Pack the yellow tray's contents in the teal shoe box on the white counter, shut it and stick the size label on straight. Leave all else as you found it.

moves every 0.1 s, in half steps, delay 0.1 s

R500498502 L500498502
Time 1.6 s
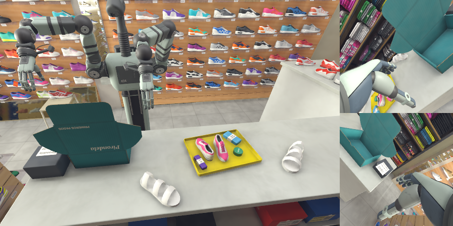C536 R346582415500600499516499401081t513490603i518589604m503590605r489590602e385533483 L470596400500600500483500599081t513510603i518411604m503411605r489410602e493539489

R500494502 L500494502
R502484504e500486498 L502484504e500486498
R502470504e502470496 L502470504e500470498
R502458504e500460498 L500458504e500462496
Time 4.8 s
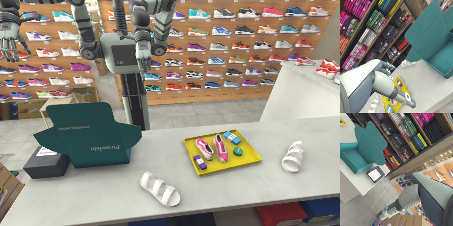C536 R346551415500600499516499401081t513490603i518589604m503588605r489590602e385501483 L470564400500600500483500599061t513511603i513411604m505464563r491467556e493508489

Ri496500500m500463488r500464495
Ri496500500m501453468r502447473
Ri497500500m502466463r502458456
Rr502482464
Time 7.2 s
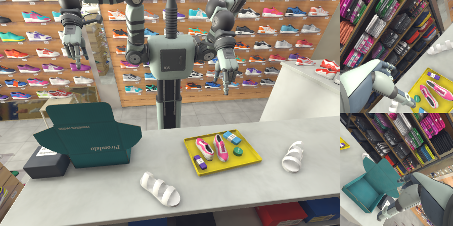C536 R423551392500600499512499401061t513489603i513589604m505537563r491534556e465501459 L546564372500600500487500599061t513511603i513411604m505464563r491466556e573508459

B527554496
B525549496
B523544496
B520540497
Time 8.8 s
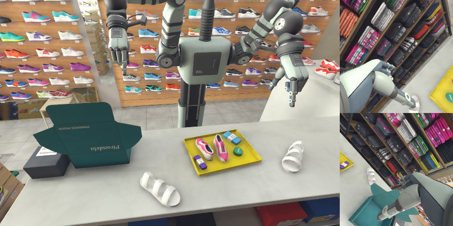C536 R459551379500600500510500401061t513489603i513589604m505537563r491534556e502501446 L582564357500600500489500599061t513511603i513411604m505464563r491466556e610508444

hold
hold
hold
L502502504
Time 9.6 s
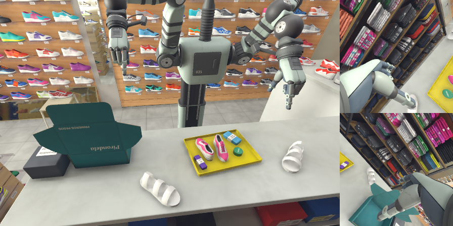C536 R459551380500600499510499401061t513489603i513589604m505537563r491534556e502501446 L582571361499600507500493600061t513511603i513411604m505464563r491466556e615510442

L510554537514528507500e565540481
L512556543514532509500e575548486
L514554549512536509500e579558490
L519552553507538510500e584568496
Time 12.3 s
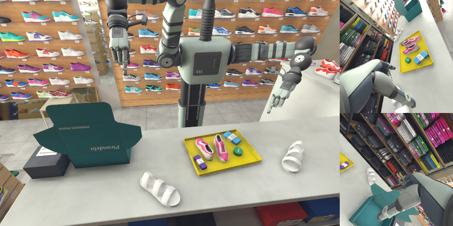C536 R459551380500600499510499401061t513489603i513589604m505537563r491534556e502501446 L609602397500600500570500572061t513511603i513411604m505464563r491466556e667559464

R498500502
R500506500
R500514494502498498500
R502522490502496496500e486502491
R505532486504494494500e483502489 L498498502
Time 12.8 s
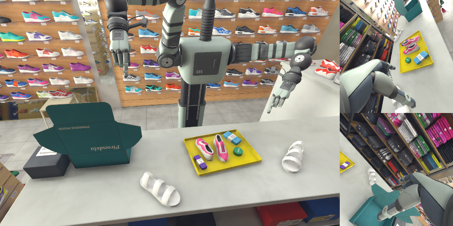C536 R460554378501600501512500401061t513489603i513589604m505537563r491534556e501501444 L609602397500600500570500572061t513511603i513411604m505464563r491466556e667559464

R509544482504492494500e481504485
R513554479504490492500e479506479
R519562477506488490500e473508477
R525570475506488490500e471510475
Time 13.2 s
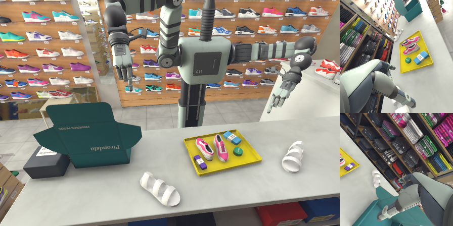C536 R465567373508600506520504402061t513489603i513589604m505537563r491534556e496502440 L609602397500600500570500572061t513511603i513411604m505464563r491466556e667559464

R531576478507488488500e469512472
R539582480509486488500e465514470
R547584482507484486500e461516470
R557588487507482484500e458520468
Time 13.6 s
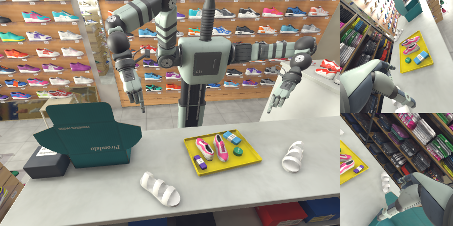C536 R473583368515598513530507405061t513489603i513589604m505537563r491534556e489505434 L609602397500600500570500572061t513511603i513411604m505464563r491466556e667559464

R564588493507480484500e458524468
R572584498505480484500e457526470
R580578504505480484500e455528472
R588568510503480484500e453530472
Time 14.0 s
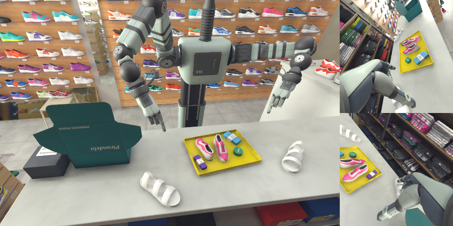C536 R493604368525594521547507412061t513489603i513589604m505537563r491534556e479511428 L609602397500600501570500572061t513511603i513411604m505464563r491466556e667559464

R593560515501480482500e453532474
R597548519497478482500e451536476
R599534523495478482500e451538478
R597518525493480482500e453540482
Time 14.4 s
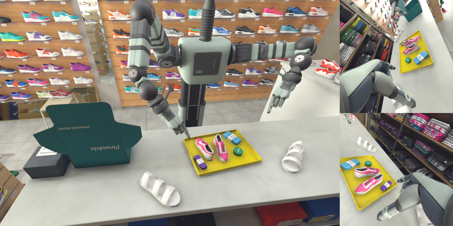C536 R515614372534591524562498421061t513489603i513589604m505537563r491534556e469518423 L609602397500600501570500572061t513511603i513411604m505464563r491466556e667559465

R593506527491480484500e451542486
R585494528489480485500e451544488
R573486528489482487500e452544490
R557484525488484491500e452546492
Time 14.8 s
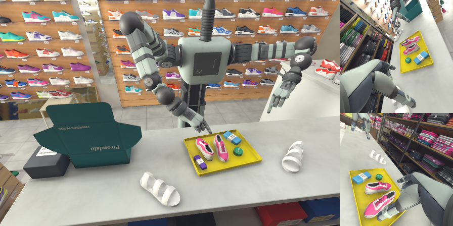C536 R533612378539589522572486432061t513489603i513589604m505537563r491534556e458527420 L609602397500600500570500572061t513511603i513411604m505464563r491466556e667559465

R539484524488484497500e452548496
R521484521488486501500e454548502
R505486518490488505500e456548506
R491486516490490509500e458548508
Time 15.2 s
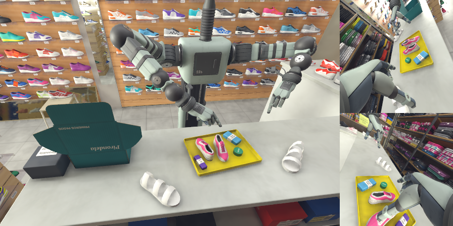C536 R536610381536592519578482440061t513489603i513589604m505537563r491534556e447538421 L609602397500600501570500572061t513511603i513411604m505464563r491466556e667559465

R477486513489490511500e457546512
R465486510489492511500e461542516
R458486508489496513500e465538518
R452486506489498513500e467536520
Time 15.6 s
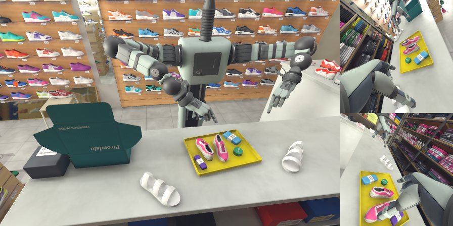C536 R529607383526596513582485445061t513489603i513589604m505537563r491534556e438547425 L609602397500600501570500572061t513511603i513411604m505464563r491466556e667559464

R446486505489498513500e471532523
R444488505491498516500e475528521
R442490505493500516500e477524521
R442490505493502514500e479522523
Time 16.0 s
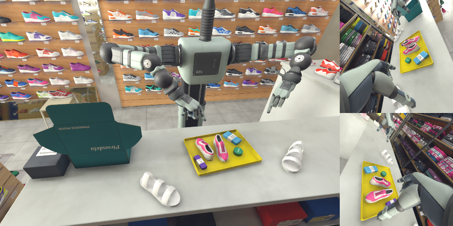C536 R516604383515599506584491447061t513489603i513589604m505537563r491534556e431554430 L609602397500600501570500572061t513511603i513411604m505464563r491466556e667559464

R444490505493502514500e483518521
R448492507493502514500e485516519
R454494508495502512500e487512517
R460494506498502510500e489510513
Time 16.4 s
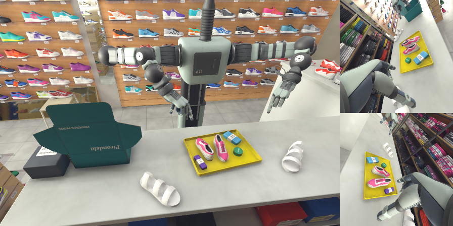C536 R503603384505600501584496445061t513489603i513589604m505537563r491534556e427558436 L609602397500600501570500572061t513511603i513411604m505464563r491466556e667559464

R468496506498502508500e494510510
R474496507498502506500
R482496505500502506500
R492496504
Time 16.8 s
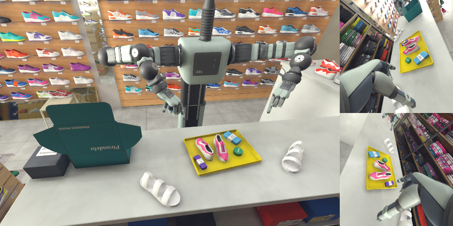C536 R497602385500600500583500444061t513489603i513589604m505537563r491534556e425559438 L609602397500600501570500572061t513511603i513411604m505464563r491466556e667559464

hold
hold
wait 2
R500498504
hold
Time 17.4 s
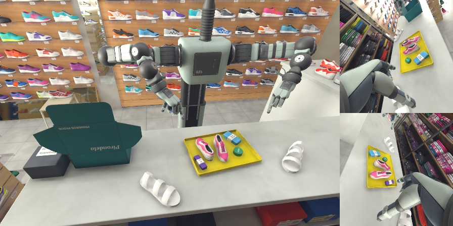C536 R497602385500600500583500444061t513489603i513589604m505537563r491534556e425559438 L609602397500600501570500572061t513511603i513411604m505464563r491466556e667559464

hold
R520504505498490500500t500501500i500499500
R544512508496478500500t500504501i500496501
R570520509496466500500t500507501i500493501
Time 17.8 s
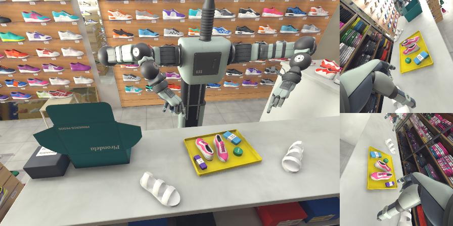C536 R501603386500600499587500451058t513491604i513587604m505537563r491534556e427558435 L608602397500600500570500572061t513511603i513411604m505464563r491466556e667559464

R588524510496458498500t500508501i500492501
R594524511494456498500t500507500i500493500e551504432
R594524511494454498500t500505500i500494500
R593526513494454498500i500499500
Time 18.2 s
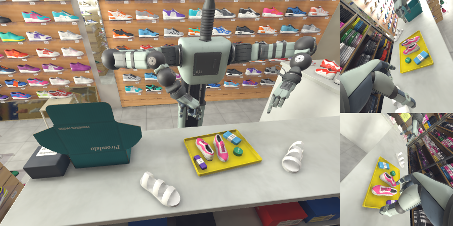C536 R525610387502600495599498487044t513500604i513577605m505537563r491534556e438558421 L609602397500600501570499572061t513511603i513411604m505464563r491466556e667559464

R591526513492454500500t500509501i500491501m500500499r500500499
R592524511492454500500t500502500i500499500m500500499r501500500
R594526511494454498500m500499500r500500501
R594526511494454498500m500500501r500500501e593512447
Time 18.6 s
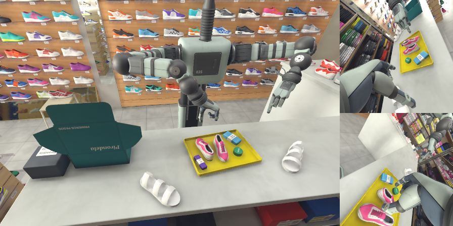C536 R543615389504600492598498519039t513504605i513574605m505537562r492534556e455558408 L609602397500600500570500572061t513511603i513411604m505464563r491466556e667559464

R592526509494454498500
R592526509494456500500
R588524510494458500500
R570518509494464498500
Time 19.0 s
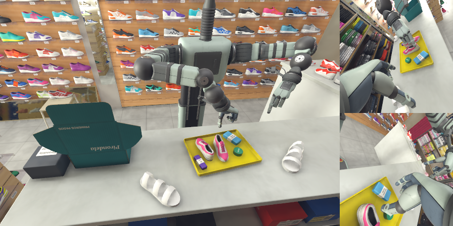C536 R564621390507599490586499551041t513503604i513576605m505537563r492534556e478558399 L609602397500600501570500572061t513511603i513411604m505464563r491466556e667559465

R548512506496474498500
R522506503498488500500
R504500502498496500500
hold
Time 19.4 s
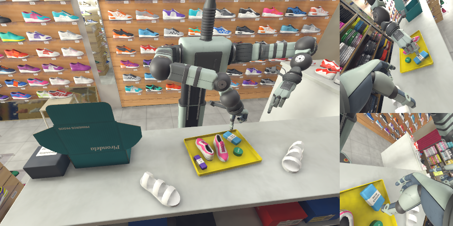C536 R571623391509599489579500562041t513503604i513576605m505537563r492534556e487558399 L609602397500600501570500572061t513511603i513411604m505464563r491466556e667559464

hold
hold
hold
R498514500500502500500
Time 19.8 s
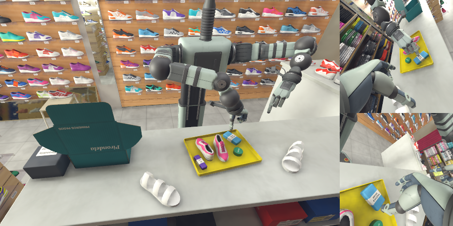C536 R571623391509599489579500561041t513503604i513576605m505537563r492534556e487558399 L609602397500600500570500572061t513511603i513411604m505464563r491466556e667559465

R496532498500504500500
R496550498e502538494
R496562500500502500500
R496562502
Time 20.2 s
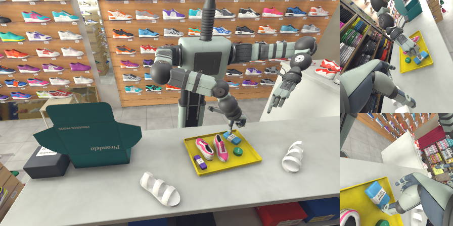C536 R571633390508599490580500560041t513503604i513576605m505537563r492534556e488565398 L609602397500600501570500572061t513511603i513411604m505464563r491466556e667559464

R498554502
R498538502
R498520502
R498508504
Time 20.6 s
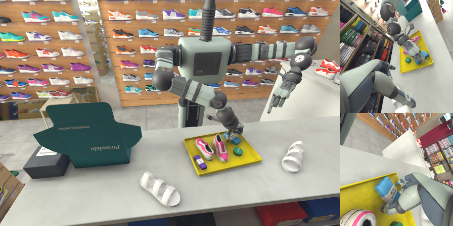C536 R571642390508599489580500560041t513503604i513576605m505537563r492534556e489569398 L609602397500600500570500572061t513511603i513411604m505464563r491466556e667559465

hold
hold
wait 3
R496498502
hold
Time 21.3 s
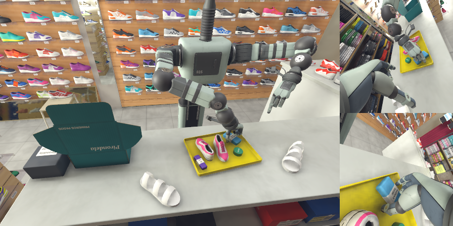C536 R571643390508599489580500560041t513503604i513576605m505537563r492534556e489569398 L609602397500600501570500572061t513511603i513411604m505464563r491466556e667559464

hold
R498498502
hold
Rt500502500i500497500 Lt500498500i500501500
Rt500505500i500494500 Lt500495501i500504501
Rt500505500i500494500 Lt500492501i500507501
Rt500505500i500494500 Lt500492501i500508501
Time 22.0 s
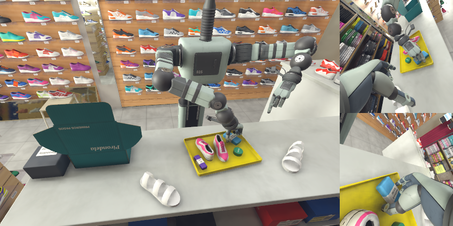C536 R571643390508599489580500560036t513506604i513571605m505537563r492534556e489569398 L609602397500600501570500572056t513507604i513414605m505464563r491466556e667559464

Ri500495500 Lt500494500i500507500
Rt500504500i500495500 Lt500495500i500506500
Rt500504500i500495500 Lt500495500i500504500
Rt500504500i500495500 Lt500495500i500505500m500500499r500500499
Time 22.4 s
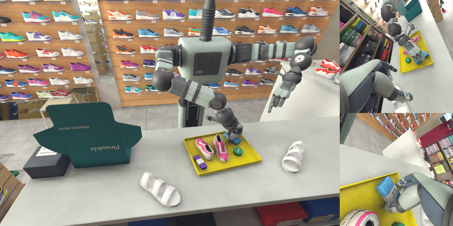C536 R571643390508599489580500560028t513510604i513565605m505537563r492534556e489569398 L609602397500600501570500572043t513499604i513424605m505464563r491466556e667559464

Rt500504500i500496500 Lt500499500i500501500r501500500
Rm500500499r500500499 Lt500499500
Rt500508499i500493499m500500497r500500498
Rt501511499i501489498r500500497 Lm500500501
R498496502m500500497 Lr499500500
R498480502t500512498i501488498m500500497r500500498 Lt500501500
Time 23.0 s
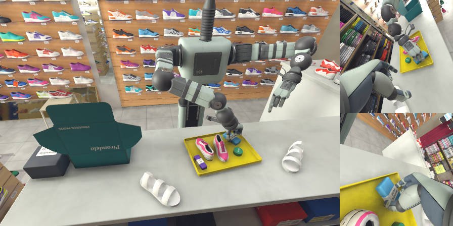C536 R571642390508599489580500560024t513513604i513562605m505537560r492534553e489569398 L609602397500600501570500572038t513495604i513425605m505464563r492466556e667559464

R498462502t500512498r500500498 L494500500
R498442502m500500497r500500498 L482506493498498500500
R496426502r500500498e490464501 L467514482500494500500
R486426499500506500500e478468503 L450524467500492500500
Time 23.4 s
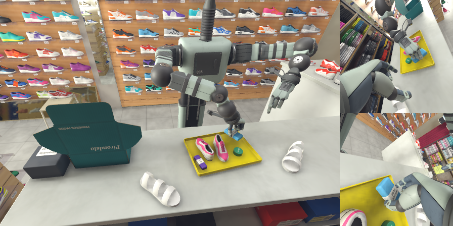C536 R571628390508599489581500559022t513514604i512561605m505537556r492534551e487563398 L604604394500600500568500574039t513496604i513425605m505464563r491466556e666559461

R472434499502512500500i502488498m500500498r500500498 L434534457500490502500
R452446498502520500500 L426536452500490502500
R436460499500530500500 L428536454500490502500
R424468498500536500500m500501498r500501498 L428536454500490502500
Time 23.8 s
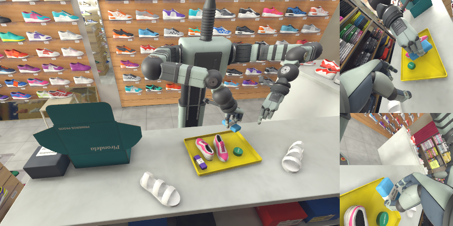C536 R561619389506599488589500546022t512514604i513561605m505537554r492534549e475557400 L591612384499600501563500578039t513496604i513425605m505464563r491466556e659558445

R416472500500540500500e406502529 L428534456500490502500e448514425
R412476500502542500500 L430534456500490500500e443518429
R412478498502542500500 L434534457500490500500
R412478496500542500500t501511498r500501499 L446528465500492502500
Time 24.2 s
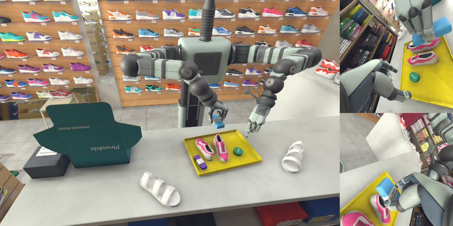C536 R540613388502599487599499512023t512514604i513561605m505538553r492535547e454557408 L574621372498600502556500583039t513496604i513425605m505464563r491466556e647560430

R414478496500542502500 L461520476500494502500
R416476498500540502500 L481510489
R416476498500540500500 L496500500498498500500
R416476498500542500500
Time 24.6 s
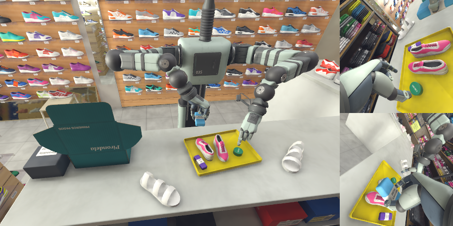C536 R522608387499599487599499484023t513514604i513561605m505538553r492536547e438556421 L570623370497600502554500584039t513496604i513425605m505464563r491466556e642561425

R416476496500542502500
R414476494502542502500
R418478494502540500500
R434482497500532500500
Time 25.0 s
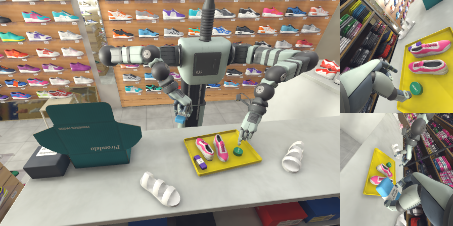C536 R501603385495599488587499451023t513514604i513561605m505538553r492536547e427557435 L570623370497600501554500584039t513496604i513425605m505464563r491466556e642561425

R452486500500524502500 L502500502
R478492501500512502500
hold
hold
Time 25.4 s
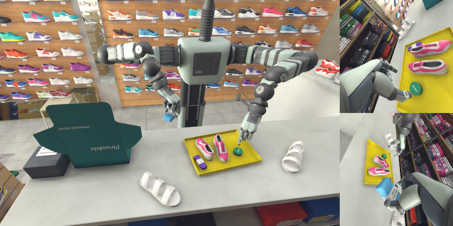C536 R496602385493599489583500444023t513514604i513561605m505538553r492536547e425557439 L570623370497600501554500584039t513496604i513425605m505464563r491466556e642561425

R502498502
hold
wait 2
R504498504 L504498502
L504498502
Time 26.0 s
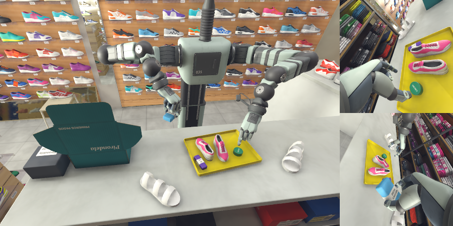C536 R496602385493599489583500444023t513514604i513561605m505538553r492536547e425557439 L570623370497600501554500584039t513496604i513425605m505464563r491466556e642561425

Rt502511498
hold
hold
L506512502
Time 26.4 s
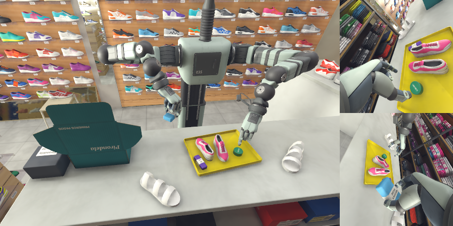C536 R497602385493599489583500444023t513514604i513561605m505538553r492536547e425557439 L571623370497600501554500584039t513496604i513425605m505464563r491466556e642561425

L510530502
L512550503502500502500
L510564502
L506564502e502542498
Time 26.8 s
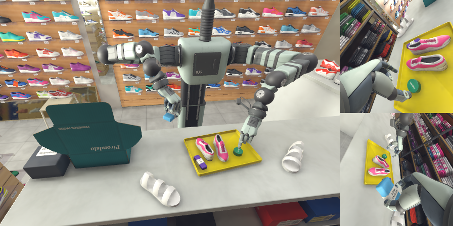C536 R497602385493599489583500444023t514514604i513561605m505538553r492536547e425557439 L572631370497600502554500584039t513496604i513425605m505464563r491466556e643567426

L504556502e498542500
Re504506492 L502538502
L500520502
L500508504
